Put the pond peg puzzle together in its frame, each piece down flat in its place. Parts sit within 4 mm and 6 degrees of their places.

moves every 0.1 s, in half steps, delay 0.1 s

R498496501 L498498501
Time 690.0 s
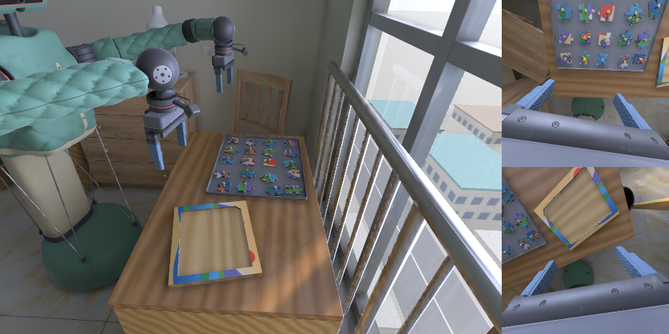C534 R450598405500600500473500404110e334560356 L475597538500600500473500404110e423560652

R498496501 B501499500
B505497500
R498498501 B511494500
B516490500
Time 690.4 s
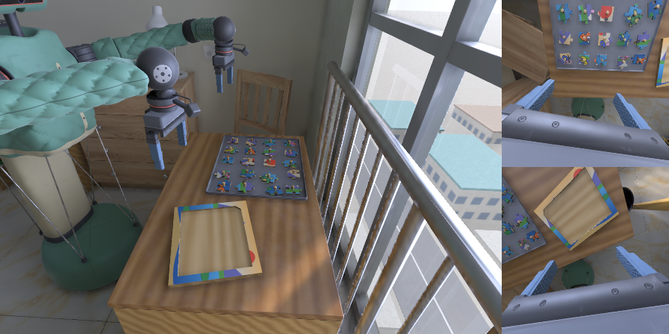C534 R451598404500600500473500404110e335560355 L476597537500600500473500404110e424560651

L501500497 B519487501
B523485501
B526484500
B528483500
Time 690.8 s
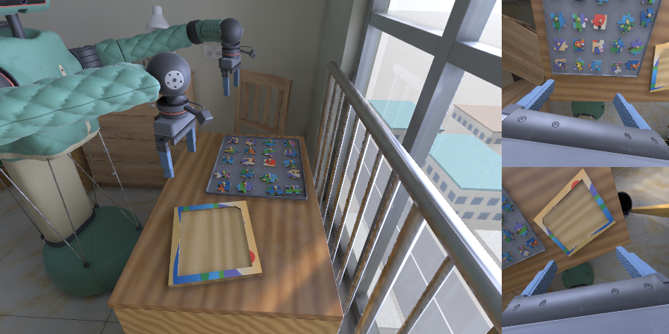C534 R459598396500600500473500404110e342560348 L484598529500600500473500404110e430560644

B529482500
B528482500
B526483500
B525485501
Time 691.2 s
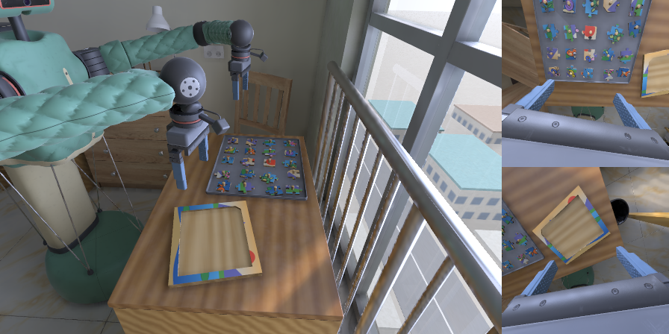C534 R469599385500600500473500404110e351560338 L493598518500600500473500404110e440560634

B521487501
B517489500
B512492500
B507496500
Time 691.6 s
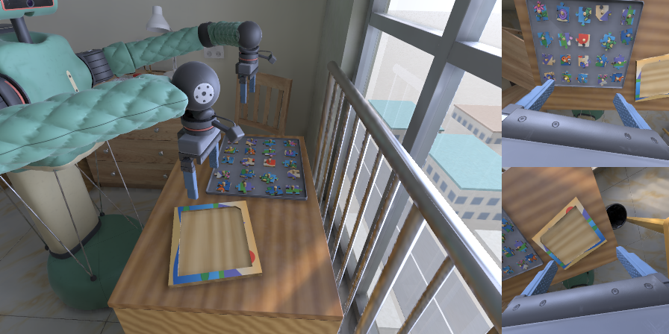C534 R475598378500600500473500404110e359560330 L500598511500600500473500404110e447560627

hold
hold
hold
hold
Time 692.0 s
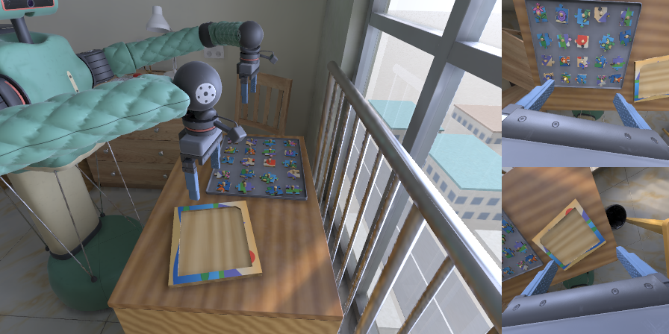C534 R476598378500600500473500404110e360560328 L500597511500600500473500404110e448560625

hold
R496498491 L504510500500500500460
R491496478 L510524503500500500460
R484496455 L519552505500498500460
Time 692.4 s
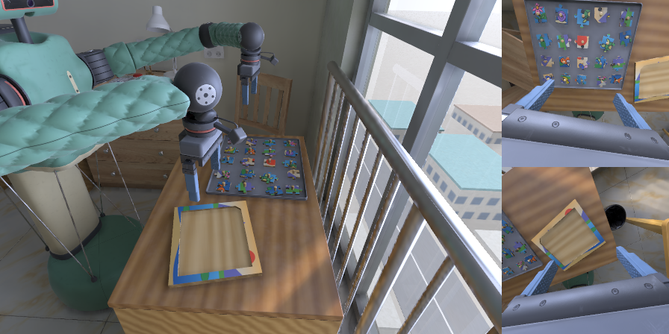C534 R476598376500600500473500404110e360560328 L501599511500600500473500404102e448561625

R477496434 L527576504500498500460
R472496410 L534602504500498500460e516550485
R468496394 L536616503499498498473e517554482
R466496384 L536622505e515556483
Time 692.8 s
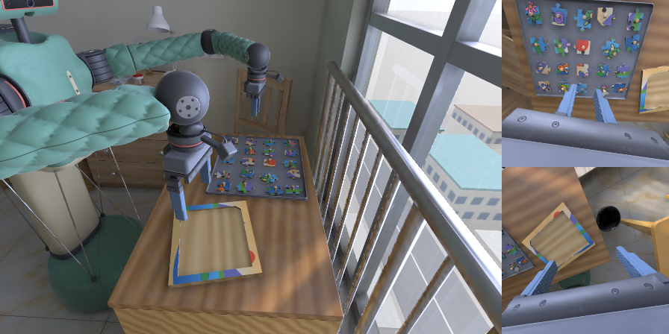C534 R471598360500600500473500404110e352562324 L508618511499600500475500403026e450568624

R464496385 L535620505e514556481
R464496385 L535620505500498500500e514558477
R468496390e475506491 L534608504e519554473
R467496392 L536604505e516552470
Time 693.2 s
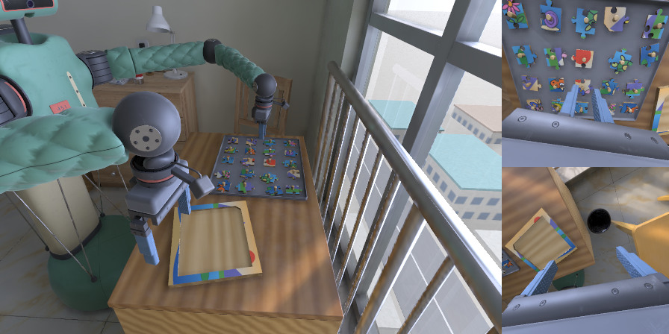C534 R464598335500600501473501404110e341565319 L516644512500600500476500403026e452578622

R470494404 L535588505499498498500
R474498420 L529572508
R481496437 L523552504
R486494460 L514532503
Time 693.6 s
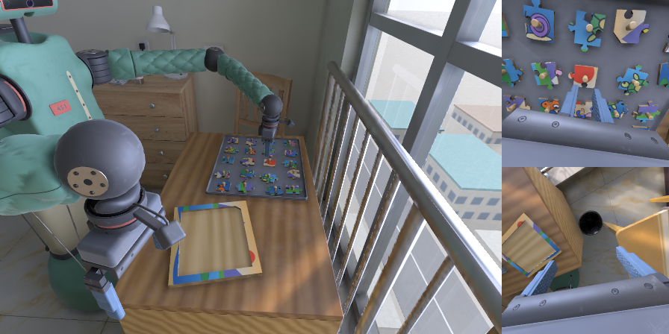C534 R459598315500600501473501404110e334566317 L523662513500600500477500403026e454587619

R492496480 L508518503
R495496493
hold
L498496501
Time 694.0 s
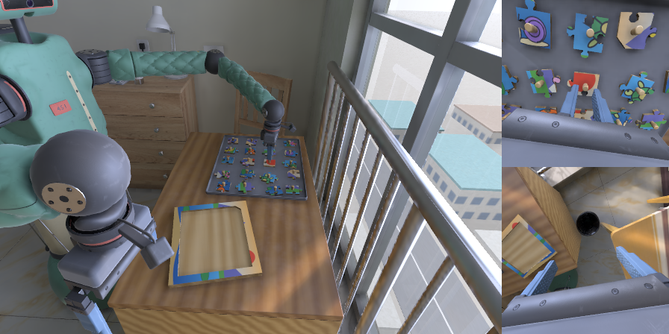C534 R457598310500600500473500404110e332566316 L525666513500600500477500403026e454590617

hold
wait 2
R498494505 L497496503
R498492505 L498494505
R498492505
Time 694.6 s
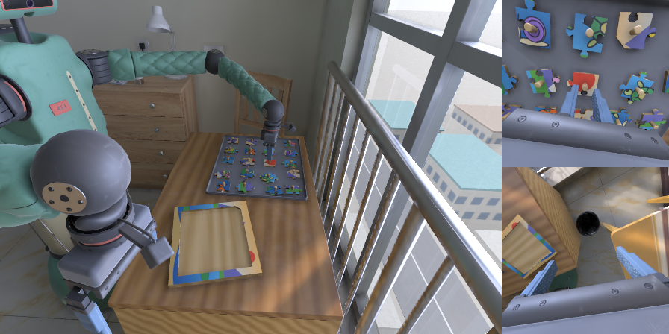C534 R457598310500600500473500404110e332566316 L524666513500600500477500403026e454590617

hold
L498498501
hold
L498502501
L498512501
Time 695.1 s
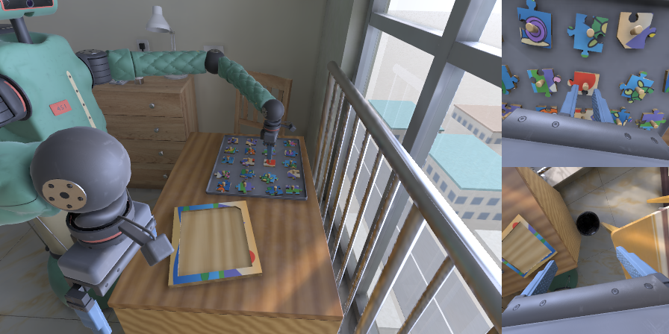C534 R457598310500600500473500404110e332566316 L524666513500600500477500403026e454590617

L498522501
L499524503
L499520503
L499514503
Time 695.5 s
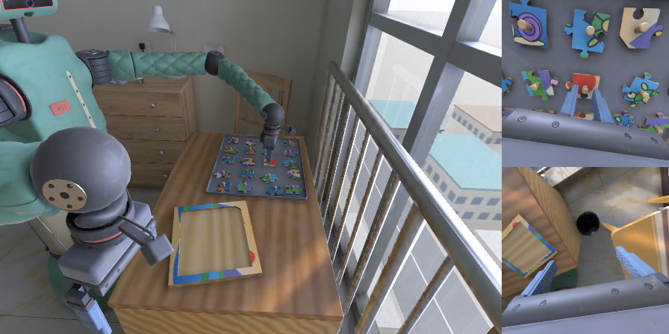C534 R457598310500600500473500404110e332566316 L524670513500600500477500403026e455592617

L499506503498500501474
L499500503
L499498503
hold
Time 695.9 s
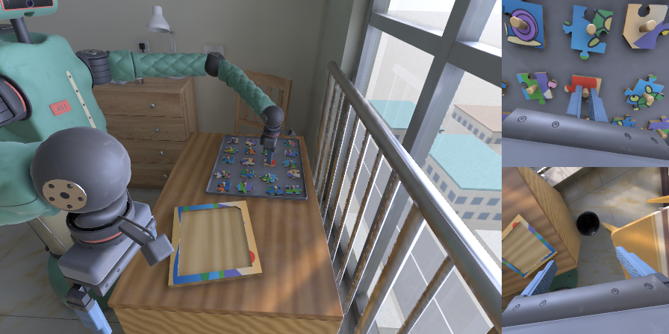C534 R457598310500600500473500404110e332566316 L524672513500600500477500403011e455593617

hold
hold
L496478495500498500500
L493456483
L489444451500496500500
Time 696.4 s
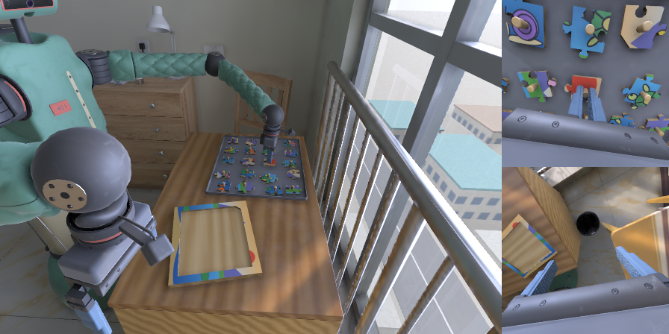C534 R457598310500600500473500404110e332566316 L524670512500600500478500403011e455593617

L482450417500496500500
L474464388500494500500
L473482379500492500500e533502396
Re519498505 L471494374500492500500e532504386
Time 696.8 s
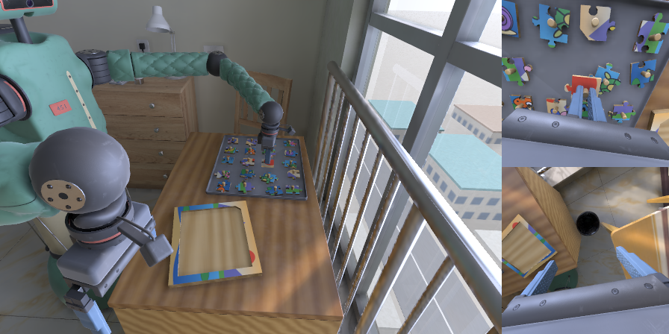C534 R457598310500600500473500404110e332566316 L520661492499600500481500402011e459589606

L472496371499492498500e526508384
L471494376499492498500e521510381
L470498376500492500500e516514379
L471496376500492500500
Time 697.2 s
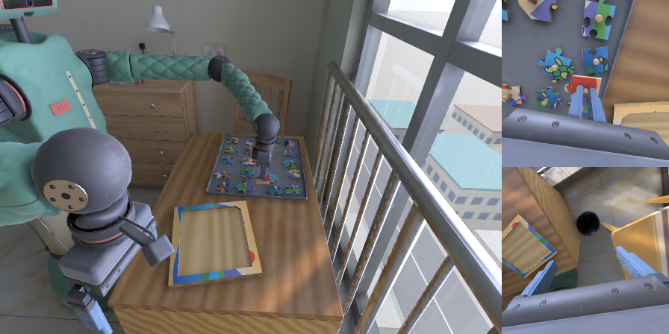C534 R457598310500600500473500404110e332566316 L514661465500600500488500401011e464589584

L471498376499492498500
L473496375497492499500
L471496376497492499500
L471496374499492498500
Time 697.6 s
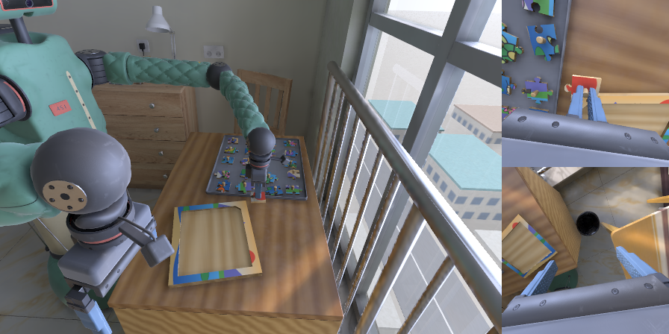C534 R457598310500600500473500404110e332566316 L509661437499600500494500400011e466590559

L471496374499492498500
L471496374500492500500
L471498374498492501500
L471502376497492499500
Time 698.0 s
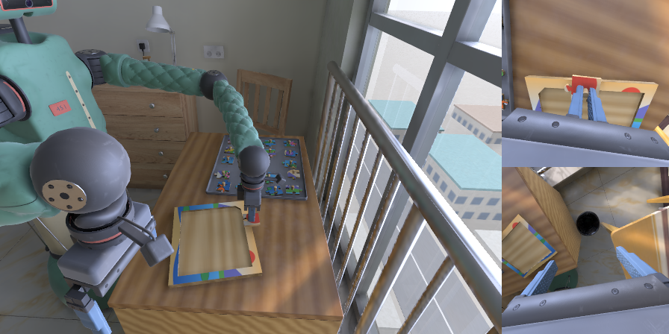C534 R457598310500600500473500404110e332565316 L503661409499600501500501400011e462591533

L473506384499494498500
L476506404499494498500
L482506428
L490504459499496498500
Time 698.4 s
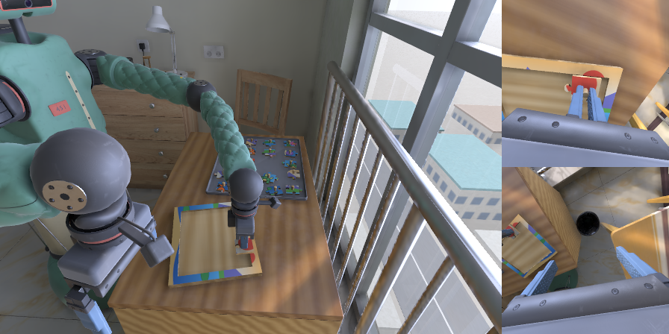C534 R457598310500600500473500404110e332565316 L498663386500600500505500400011e453593507

L495502483
hold
hold
hold
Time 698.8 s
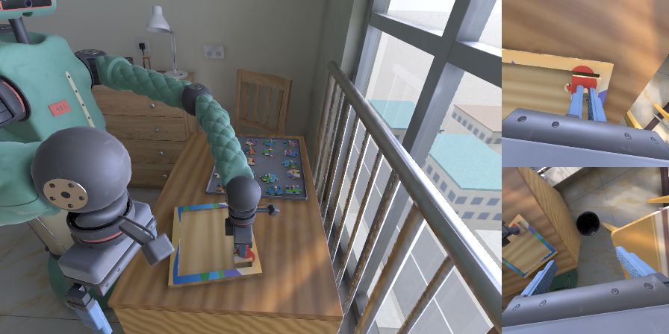C534 R457598311500600500473500404110e332565316 L497664382500600500506500400011e450594500

hold
L496502501
L496512501498502501500
L496518501
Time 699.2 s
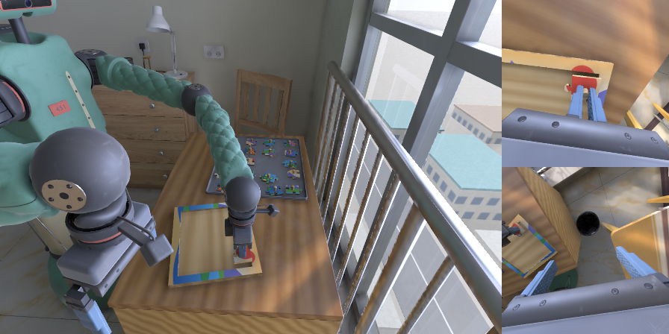C534 R457598310500600500473500404110e332565316 L496665381500600500506500400011e450594500

L497514503
L497510503
hold
L497500503
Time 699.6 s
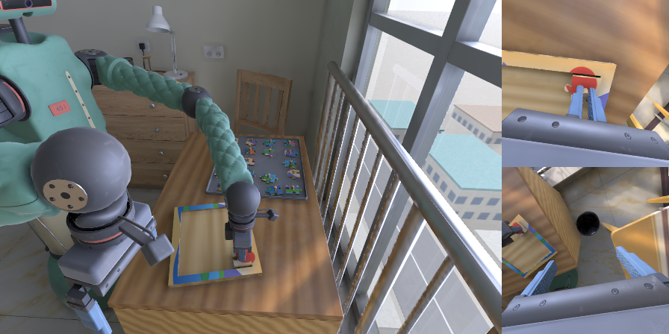C534 R457598310500600500473500404110e332565316 L496669381500600500505500400011e450597500

hold
hold
L499496503
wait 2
L499498503
L499502503
L497506503
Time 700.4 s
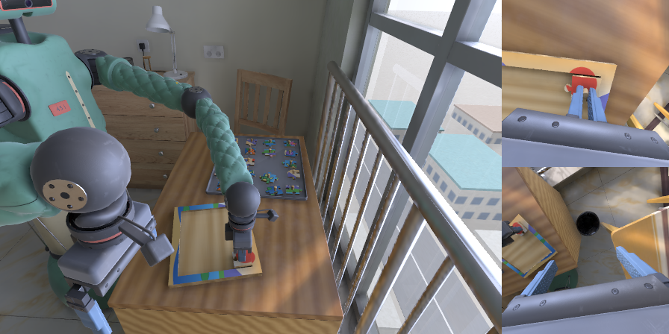C534 R457598310500600500473500404110e332565316 L496669381500600500505500400011e450597500

L497506503
L499506503
L499504503
hold
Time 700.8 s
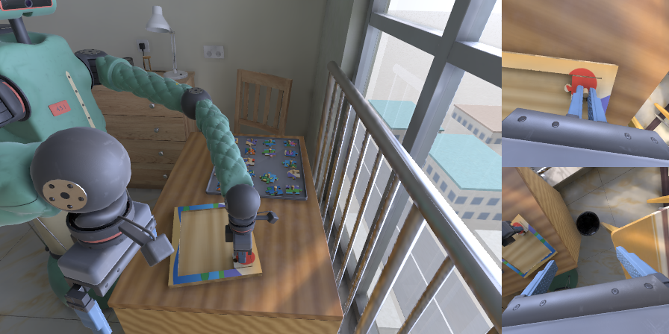C534 R457598310500600500473500404110e332565316 L497671381500600500505500400011e449598499

hold
L497496503500500500515
hold
hold
hold
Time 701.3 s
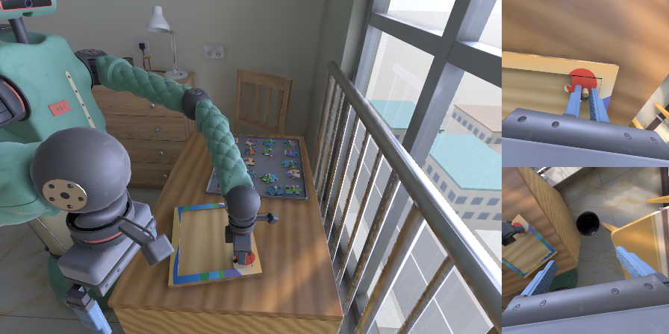C534 R457598310500600500473500404110e332565316 L496671381500600500505500400025e449598499

L499494503
L499476503
L499458509
L498450533500494500500
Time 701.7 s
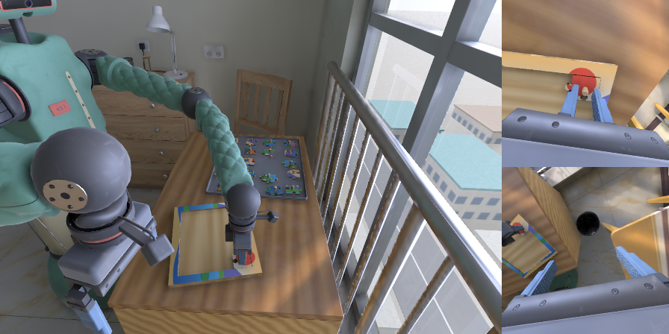C534 R457598310500600500473500404110e332565316 L497669381500600500505500400026e450597499

L499456563500490500500
L504470595500484500500
L504486621500480500500
L504496634500478500500
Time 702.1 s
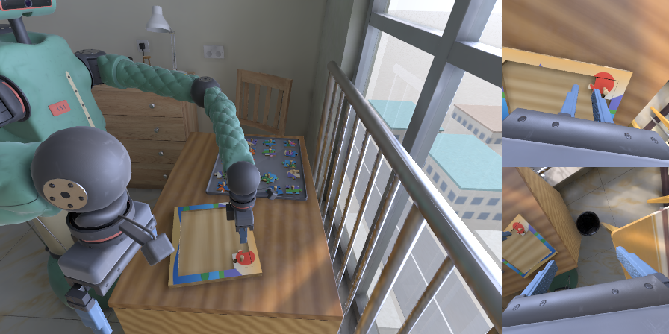C534 R457598311500600500473500404110e332565316 L497662397500600500514500401026e457592515

L504496634501478502500
L503496635501476502500
L503496635501476502500
L504498639501476502500
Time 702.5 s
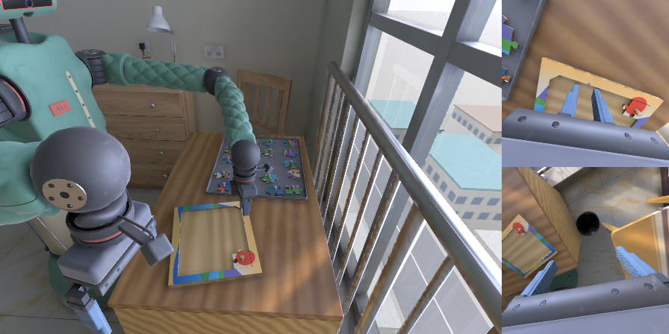C534 R457598310500600500473500404110e332565316 L498661425500600500530500405026e464591544

L504498639501478502500
L503498641500478500500
L502498639500476500500
L503498637501476502500
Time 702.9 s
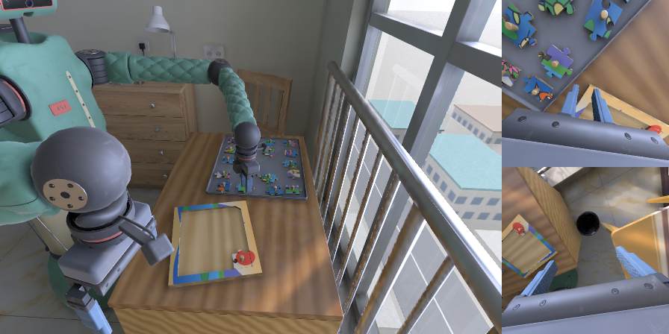C534 R457598311500600500473500404110e332565316 L499661454501600500546499411026e465590573

L504498639501476502500
L503500637500478500500e475496609
L502502633500478500500
L504506632501478502500
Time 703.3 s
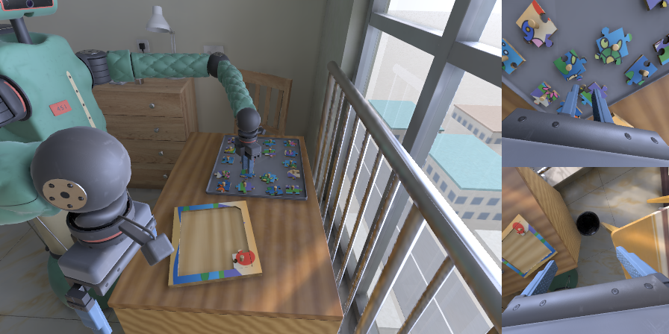C534 R457598311500600500473500404110e332566316 L500662483501600499560499420026e461589600

L503512630501478502500
L502514611501482502500
L501514592500484500500
L501508560500490500500
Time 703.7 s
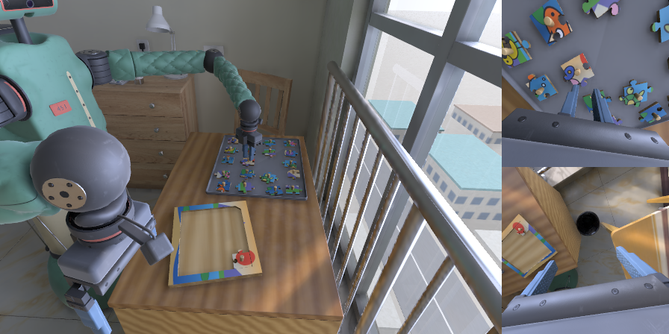C534 R457598311500600500473500404110e332566316 L501665509500600500572500430026e452590623

L501504530
L500500511502498499500
hold
L499498503500500500500
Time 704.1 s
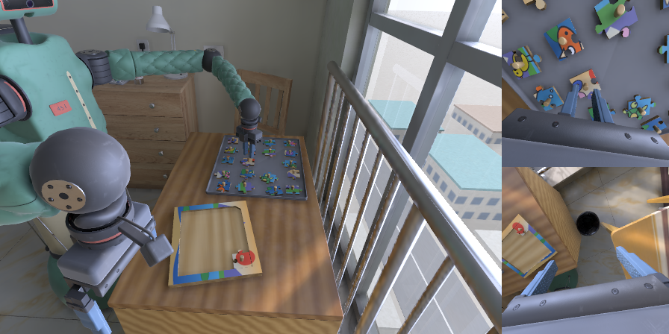C534 R457598310500600500473500404110e332566316 L501666515500600500574500433026e449591629

L499498503
L499500503
L498510501
L498520501
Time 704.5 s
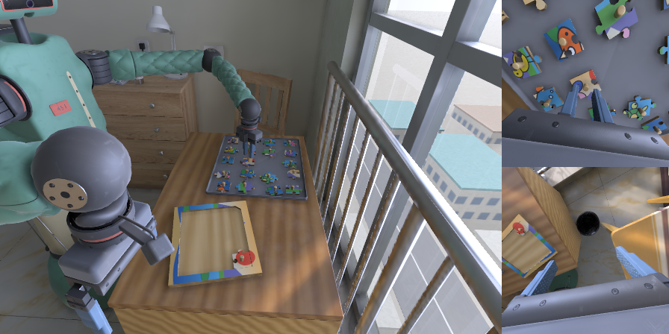C534 R457598311500600500473500404110e332566316 L501666515500600500574500433026e448591629

L498524501
L499522503
L499514503
L499506503500500500475
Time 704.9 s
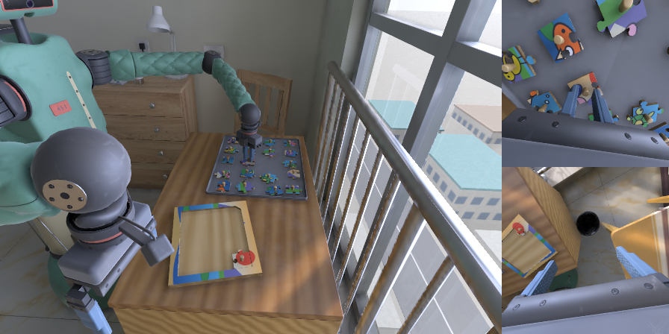C534 R457598310500600500473500404110e332566316 L501672515500600500574500433026e449594629

L499502503
hold
hold
hold
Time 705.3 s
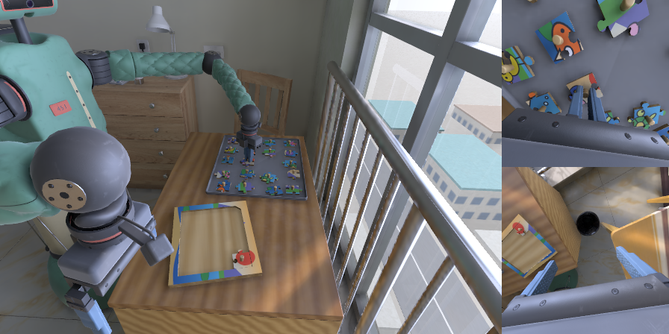C534 R457598310500600500473500404110e332566316 L501672515500600500574500433011e449594628

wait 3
L497476499
L498456490500504500500
L497446460500514500500
L494450427500524500500
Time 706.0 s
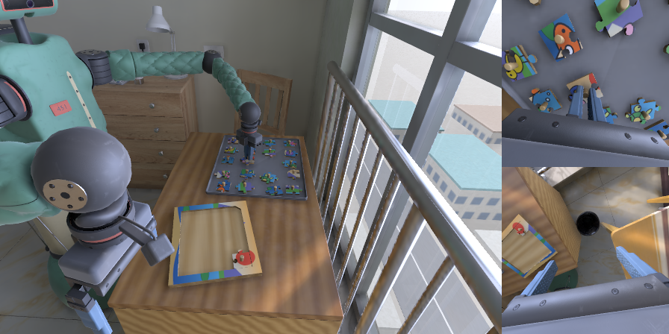C534 R457598311500600500473500404110e332566316 L501668514500600500573500432010e449593628

L494466395500534500500e545488404
L493484376500540500500
L492492367499542498500
L490496368497544499500
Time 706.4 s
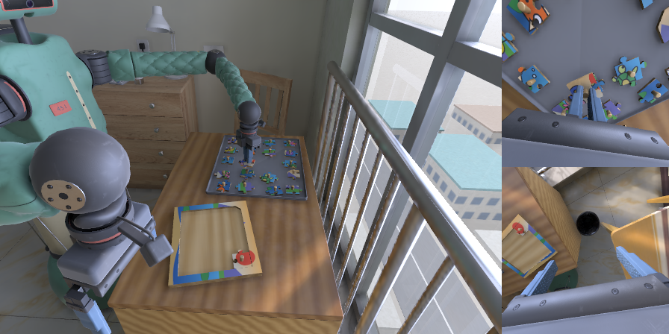C534 R457598310500600500473500404110e332566316 L500661493499600501556501417010e457589611

L490496368498544501500
L491496366500544500500
L492496363499544498500e522508355
L491498366499544498500e513508357
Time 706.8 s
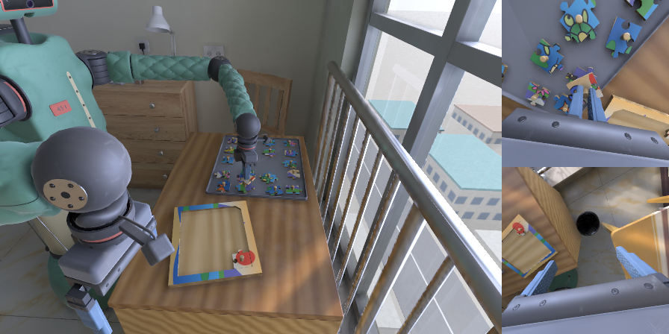C534 R457598311500600500473500404110e332566316 L498661464499600501526501403010e464591585

L491496366497544499500e506506360
L492496367497544499500e499512354
L492496367499544498500
L491498370499542498500
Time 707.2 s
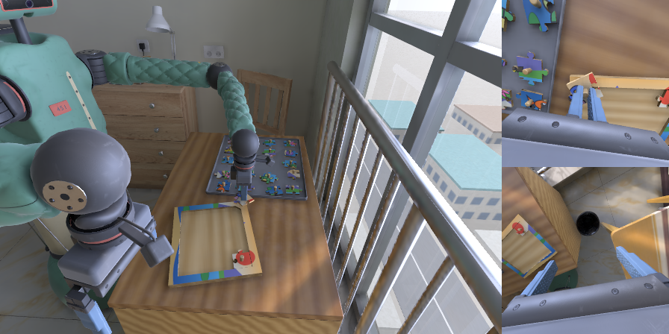C534 R457598310500600500473500404110e332566316 L497661434499600500493500400010e466591556

L491502372497542499500
L493506382497540499500
L493506402499534498500
L494506421499526498500
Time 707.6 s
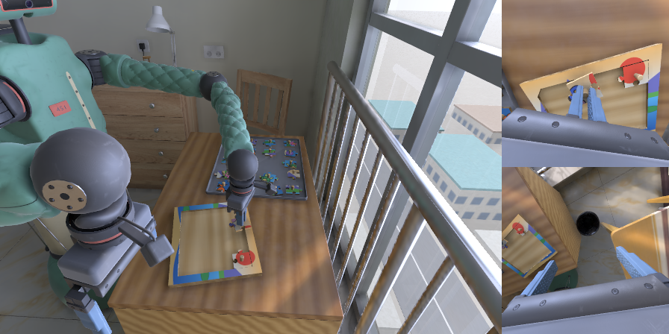C534 R457598310500600500473500404110e332566316 L495662406499600500463500407010e461593529

L497504456499514498500
L498502484500506500500
hold
hold
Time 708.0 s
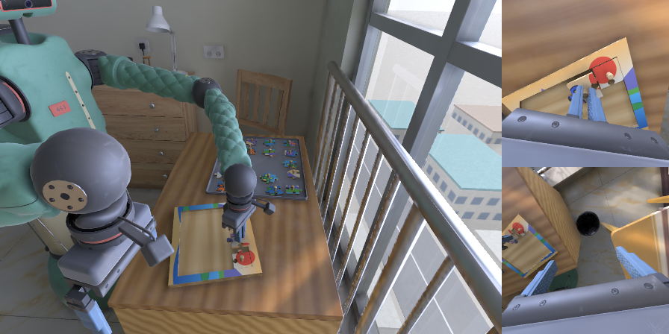C534 R457598310500600500473500404110e332566316 L495664394500600501451500413010e457594516

hold
hold
L498504501
L499514503
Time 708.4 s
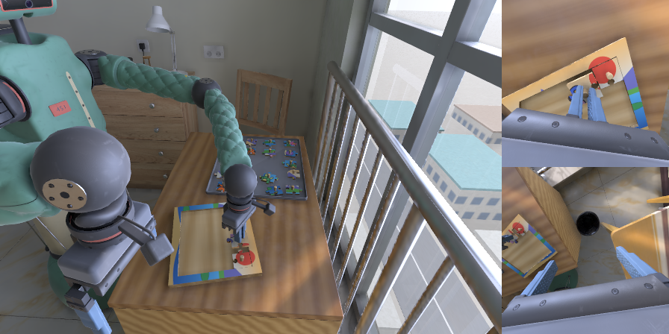C534 R457598310500600500473500404110e332566316 L494664394500600501451500413010e457594515

L499518503
L499516503497502499500
L499510503
L499504503500500500500
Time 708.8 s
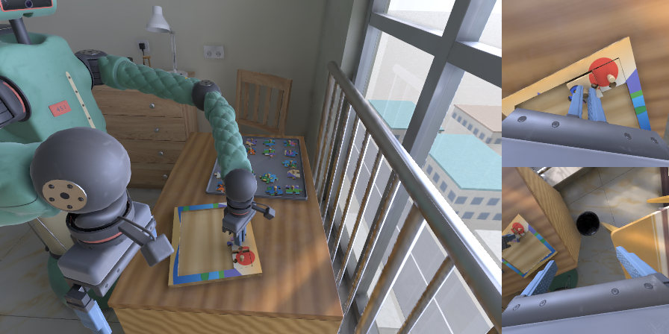C534 R457598310500600500473500404110e332566316 L495668394500600500450500413010e457596515

hold
hold
hold
hold
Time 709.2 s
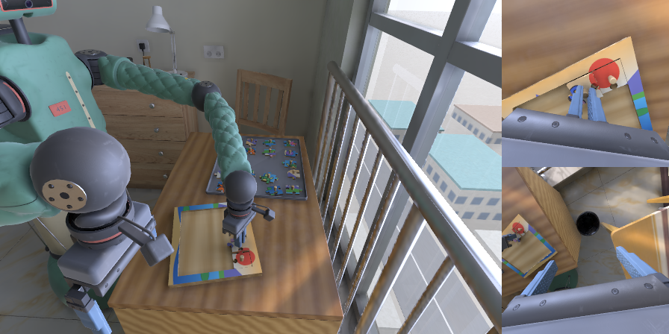C534 R457598310500600500473500404110e332566316 L495669394500600500450500413010e457597515

L497498503
L497500503
L497504503
L499506503
L498508501
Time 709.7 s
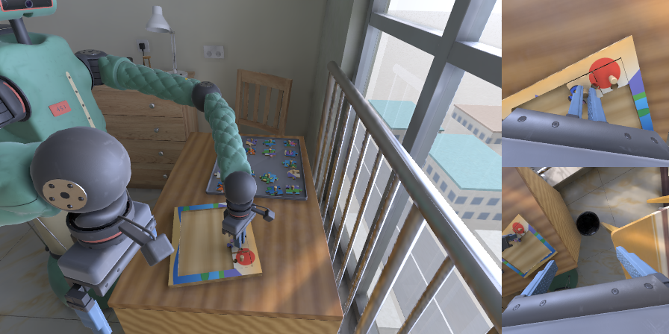C534 R457598310500600500473500404110e332566316 L494670394500600500450500413010e457597515

L496506501
L497502503
hold
hold
L499500503500500500516
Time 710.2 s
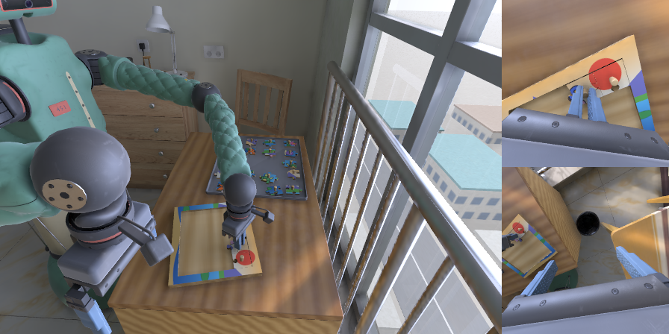C534 R457598310500600500473500404110e332566316 L494671394500600500450500413010e457598515

hold
hold
hold
L497484503
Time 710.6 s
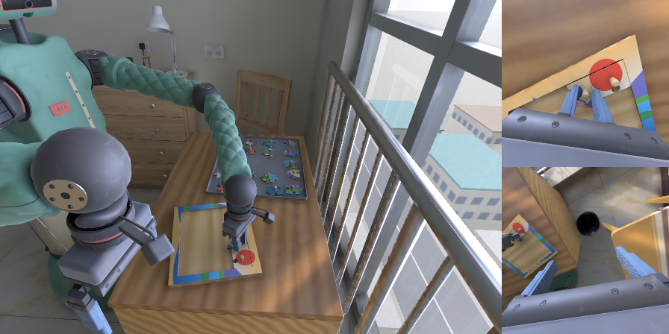C534 R457598310500600500473500404110e332566316 L495672394500600500450500413026e456598515

L497464503
L497450519
L495450547
L495460584500496500500
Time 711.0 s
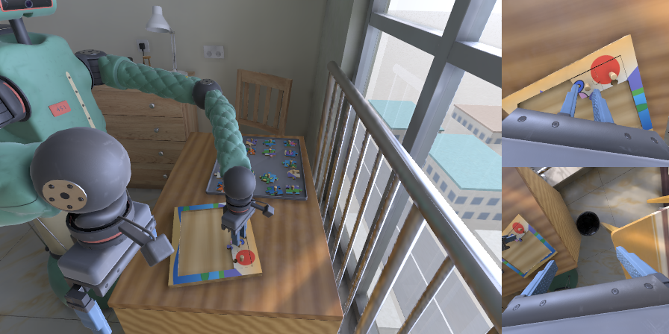C534 R457598310500600500473500404110e332566316 L494665397500600500450500413026e457595517

L492478613500494500500
L489490634500494500500
L488496641498494501500
L487496643499494503500
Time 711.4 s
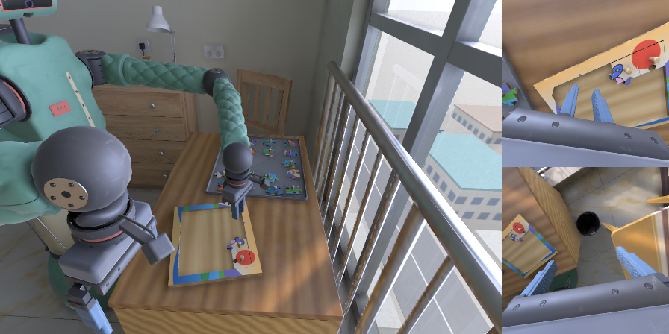C534 R457598311500600500473500404110e332566316 L492661421501600500453500411026e464591541

L489496643501494502500
L489498638503494501500
L489498638501494502500
L488498641501494502500
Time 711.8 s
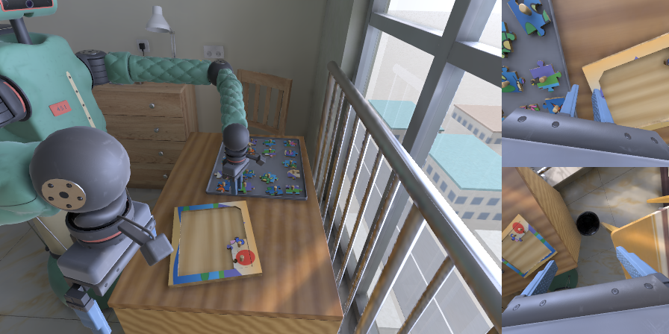C534 R457598310500600500473500404110e332566316 L490661451500600500457500410026e466591571

L489498645500494500500e479498623
L487498645500494500500e473496619
L487498643501492502500e465498622
L487500639501494502500e461506611
